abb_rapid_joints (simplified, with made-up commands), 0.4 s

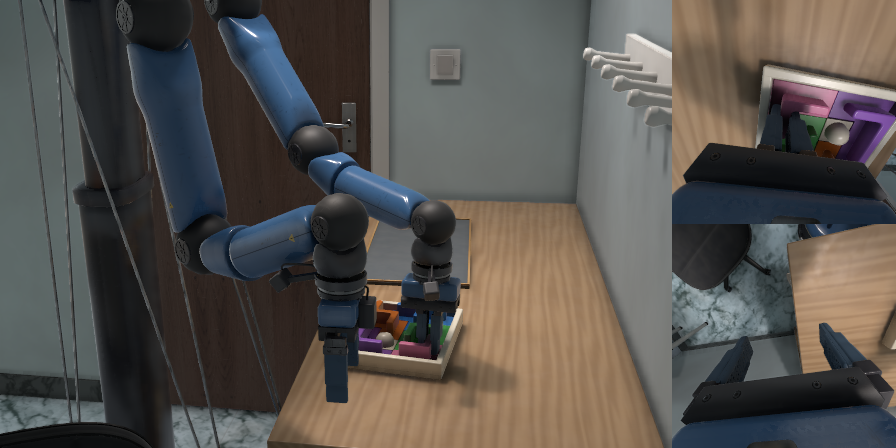R joints 36 8 107 0 -115 -36, 399 -446 135, 0 0 -100, 0 100 0, 94. L joints -39 35 48 3 -82 120, 504 -145 36, -2 -6 -100, -99 14 1, 12. Torso joints 745. Base. Camera 560 -1437 682, -16 94 -31, 99 16 -2
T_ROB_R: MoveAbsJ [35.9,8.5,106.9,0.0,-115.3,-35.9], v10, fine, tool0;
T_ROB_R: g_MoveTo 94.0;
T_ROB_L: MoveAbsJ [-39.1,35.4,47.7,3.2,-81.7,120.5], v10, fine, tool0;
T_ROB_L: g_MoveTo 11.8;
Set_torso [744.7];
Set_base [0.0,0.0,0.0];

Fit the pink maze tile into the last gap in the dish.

T_ROB_R: MoveAbsJ [35.8,8.6,106.8,0.0,-115.2,-35.8], v10, fine, tool0;
T_ROB_L: MoveAbsJ [-39.0,35.5,46.8,3.2,-80.9,120.3], v10, fine, tool0;
T_ROB_L: g_MoveTo 0.0;
Set_base [0.0,0.1,0.0];
